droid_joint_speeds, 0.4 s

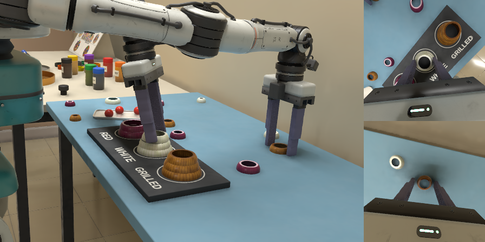R joints 80 21 -77 31 77 -87 15, 641 -305 14, 0 0 -100, -9 -100 0, 66. L joints 79 -13 -87 87 69 -86 50, 349 -191 57, 15 -18 -97, -76 -65 0, 56. Torso joints 380. Camera -146 -954 361, 57 77 -29, 81 -58 5

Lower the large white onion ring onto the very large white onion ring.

[0.00, 0.00, 0.00, 0.00, 0.00, 0.00, 0.00, 0.63, 0.00, -0.01, 0.01, -0.02, 0.02, 0.00, -0.02, 0.41, 0.000]
